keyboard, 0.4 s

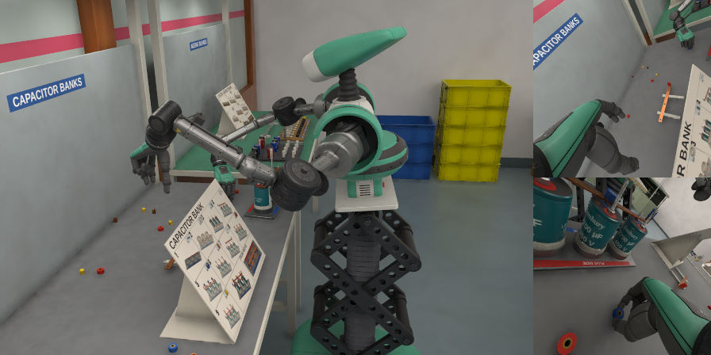R -174 769 1796, -1 100 0, 42 0 -91, 7, tips 15 31 124, 16 62 126, 7 44 66, -9 40 59, -21 40 53. L -291 439 1133, 0 100 1, 65 1 -76, 73, tips 15 -3 125, 24 -91 126, 6 -91 125, -10 -40 66, -21 -39 59. Base. Camera 784, -1 36 93, 100 3 0

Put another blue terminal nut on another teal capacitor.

R> d4 r47 w1 x7 middle 0 1 -2 ring -1 2 -2 little 0 1 -1 L> x1
